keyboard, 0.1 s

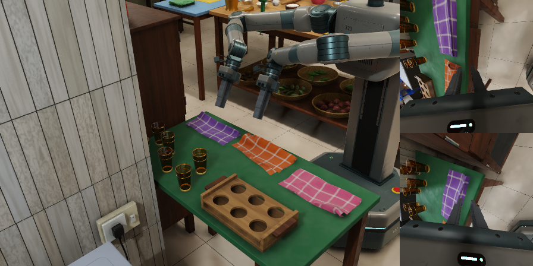R 37 837 1602, -35 82 -45, 51 57 64, 26. L 193 837 1477, -36 82 -45, 50 57 65, 26. Base. Camera 1648, -3 52 85, 100 7 0

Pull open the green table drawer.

B -11 -10 1.1
